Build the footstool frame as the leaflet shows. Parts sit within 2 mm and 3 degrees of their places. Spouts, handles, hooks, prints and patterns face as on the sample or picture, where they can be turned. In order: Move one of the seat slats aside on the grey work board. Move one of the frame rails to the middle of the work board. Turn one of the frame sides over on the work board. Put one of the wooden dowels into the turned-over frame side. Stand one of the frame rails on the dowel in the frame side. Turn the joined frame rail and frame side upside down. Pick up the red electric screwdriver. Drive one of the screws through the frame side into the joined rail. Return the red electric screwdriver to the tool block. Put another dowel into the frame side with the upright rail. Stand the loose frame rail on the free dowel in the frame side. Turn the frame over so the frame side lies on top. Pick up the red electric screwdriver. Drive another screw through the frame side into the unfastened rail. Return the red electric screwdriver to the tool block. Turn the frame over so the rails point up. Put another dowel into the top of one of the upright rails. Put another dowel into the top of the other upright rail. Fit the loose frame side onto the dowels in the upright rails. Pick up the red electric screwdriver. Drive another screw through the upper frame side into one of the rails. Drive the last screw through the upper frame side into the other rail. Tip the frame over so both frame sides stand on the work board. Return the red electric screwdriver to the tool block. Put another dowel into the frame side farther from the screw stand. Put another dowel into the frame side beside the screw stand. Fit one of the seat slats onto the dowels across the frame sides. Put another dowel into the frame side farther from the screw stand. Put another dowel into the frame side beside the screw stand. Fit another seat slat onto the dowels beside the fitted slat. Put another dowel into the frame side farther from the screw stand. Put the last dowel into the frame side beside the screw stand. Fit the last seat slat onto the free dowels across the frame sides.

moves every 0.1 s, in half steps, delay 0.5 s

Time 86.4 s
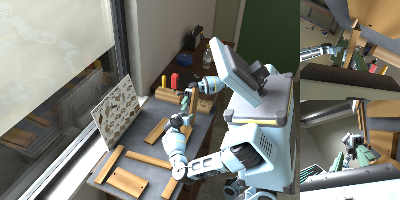C539 R538772568456500410500600500040e639758618 L552787567558530576419523554034e532777450

L508506512
L504502506
hold
hold
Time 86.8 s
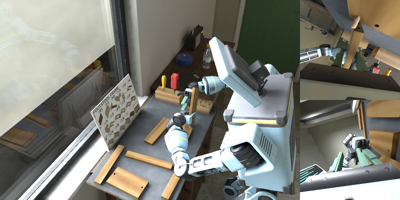C539 R538772568456500410500600500040e639758618 L556789572558530576419523554034e534778455

L500500500500500500466
hold
hold
hold
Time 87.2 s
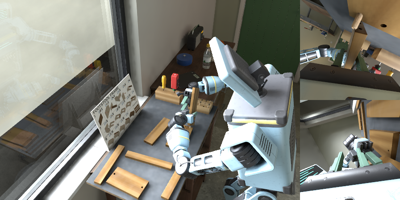C539 R538772568456500410500600500040e639758618 L558790575558530576419523553034e536778458

hold
hold
L495492496
L491482490
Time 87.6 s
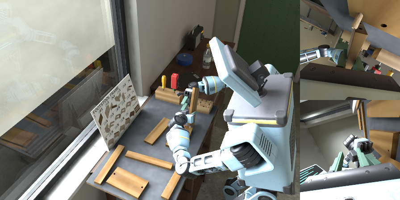C539 R538772568456500410500600500040e639758618 L558790575558530576419523553018e536778458

L484466482504498500500
L479454473511496500500
L477456468519492502500
L481464463527490503500
L484468462531488503500
L484468462534486502500e525532443
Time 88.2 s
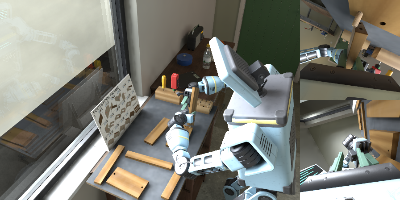C539 R538772568456500410500600500040e639758618 L557789574558530575419523553017e535777457

L485470465530486502500e527528453
L489476471523490501500e529526464
L493484482517494501500e523518477
L494490489511496500500
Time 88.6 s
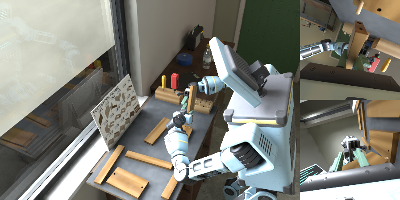C539 R538772568456500410500600500040e639758618 L553780567553521582416515551017e534779447

L498494495506498501500
hold
hold
hold
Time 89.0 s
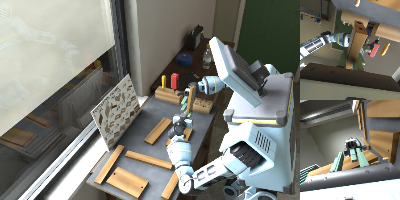C539 R538772568456500410500600500040e639758618 L549774560545504589411503545017e539786437

hold
hold
hold
hold
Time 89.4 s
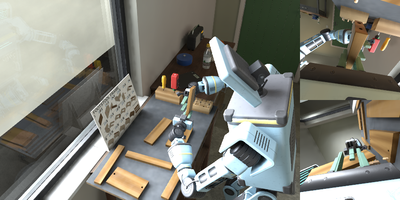C539 R538772568456500410500600500040e639758618 L549773558543499590410500543017e541787435

R502488505e506504501 L500498500
R506474511e512504498
R510458517502500501500e517500501
R513440525506500502500e518494504
R518428530509500504500e520492504
R521412533516500509500e519478512
R522412529526498511500
R522416525533496514500
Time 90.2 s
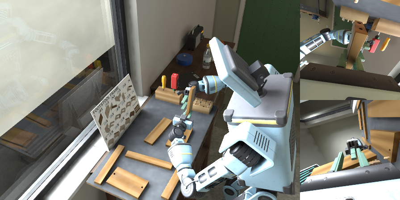C539 R539770569456500410500600500040e640759618 L549773558543499590410500543017e541787435

R521422518541494520500
R518438508550490522500
R517450501553488523500
R514464497553484523500
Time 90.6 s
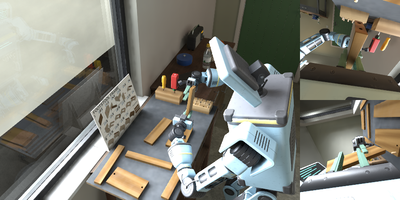C539 R542754576455505411496600508040e644756619 L549772558543499590410500543017e541787435

R512474492554480521500
R509482489553478519500
R509486489551476518500e466468503
R510490487549472517500e462468501
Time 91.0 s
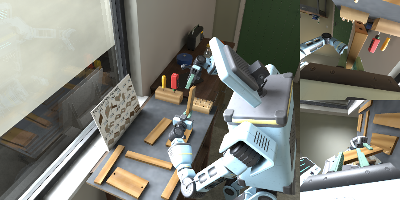C539 R547738580457526413482591537040e645744624 L549773558543499590410500543017e541787435

R508492486550468515500
R508494486549466513500
R508490486548464510500e453462497
R508494486547464507500
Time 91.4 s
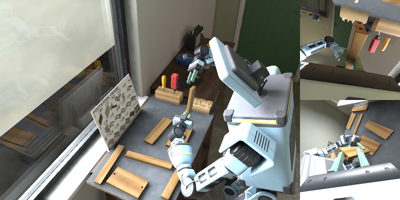C539 R550731578462553424462566565040e640737626 L549773558543499590410500543017e541787435

R510494487546462505500
R508496486544460504500
R506498487537462501500e463458490
R506504487531468498500e478450495
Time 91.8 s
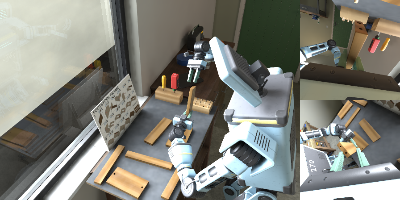C539 R552729575470575440439533572040e630731626 L549773558543499590410500543017e541787435

R504508491520480500500e491464496
R503514493509490500500e498486499
R501508498503496499500e500494500
R500506500
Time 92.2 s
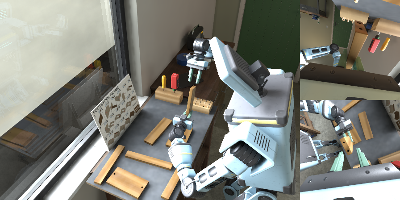C539 R554728572480590462420507559040e620723624 L549773558543499590410500543017e541787435

hold
hold
L500500500
hold
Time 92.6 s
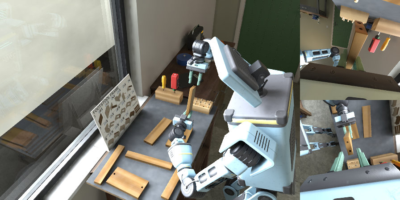C539 R554730570486596475411499545040e617716623 L549772558543499590410500543017e541787435

hold
R499504497
R498510495
R498524490
R497538488
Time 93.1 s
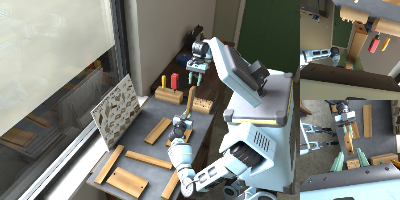C539 R554730570487596475410499545040e617716623 L549773558543499590410500543017e541787435

R493552486
R491560485
R492558483
R493548486
R496536489
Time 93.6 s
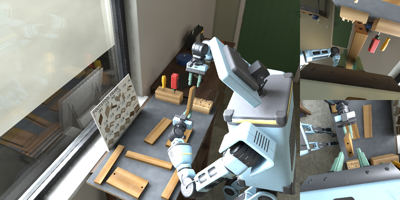C539 R554733569487596475411499545040e616717623 L549773558543499590410500543017e541787435

R498522495
R499510497
hold
hold
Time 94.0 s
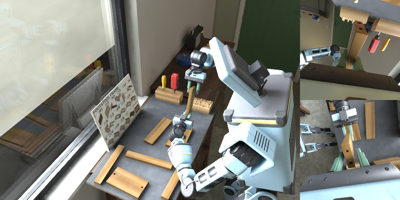C539 R552745566487596475411499545040e616723622 L549773558543499590410500543017e541787435

R500500500499500502460
hold
hold
hold
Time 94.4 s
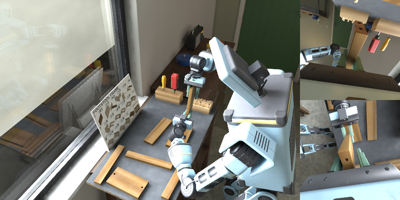C539 R551750564487596475411499545040e616726622 L549773558543499590410500543017e541787435

hold
hold
L500500500500500500540
L500500500500500500540
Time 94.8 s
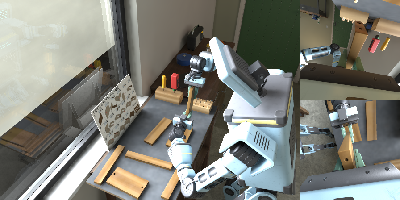C539 R551750564486596474411499545018e616726622 L549773558543499590410500543017e541787435

L500500500500500500540
L500500500500500500540
L500500500500500500534
hold
hold
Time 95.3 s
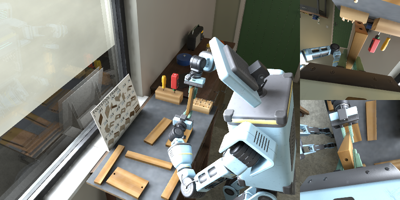C539 R551750564486596474411499545018e616726622 L549773558543499590410500543023e541787435

hold
hold
hold
L499502497
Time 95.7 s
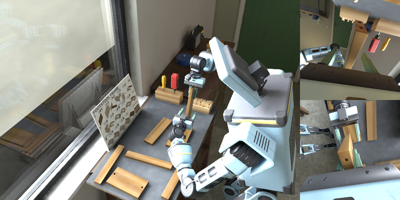C539 R551751564486596475411499545018e616726622 L549772558543499590410500543080e541787435

L498502490500498500500
L492504479
L484506467500498500500
R500498500500502500500 L481508459500496500500
R501498498501506498500 L479508458
R499500497501510498500 L483508464500498500500
R499500497500516496500 L489506476500498500500
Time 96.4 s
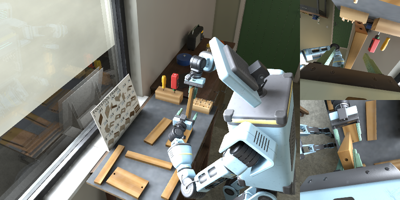C539 R551751564486596474411499545018e616726622 L548773558543499590410500543086e541788434

R500500496500522496500 L495504487
R498500495502530494500e494488498
R499502493502534494500
R499502493502534494500
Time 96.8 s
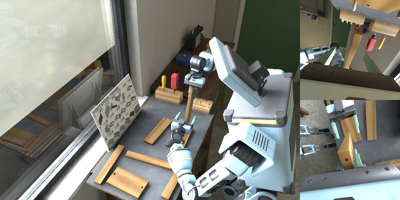C539 R551750564486596475412499547018e616726622 L545774549541499591409500541086e542788426

R499504493501534492500 L500502500
R496500494501534494500
R496500494502536494500
R499500493503536493500
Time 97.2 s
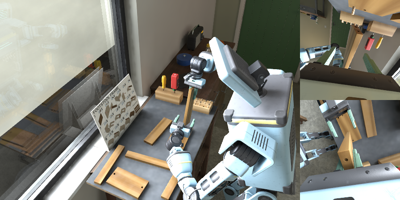C539 R551751563486597478420502561018e615725622 L543775546540500592408500540086e543788423

R501500494501534492500
R501502494501534494500
R499502493502534494500
R499500493502534494500
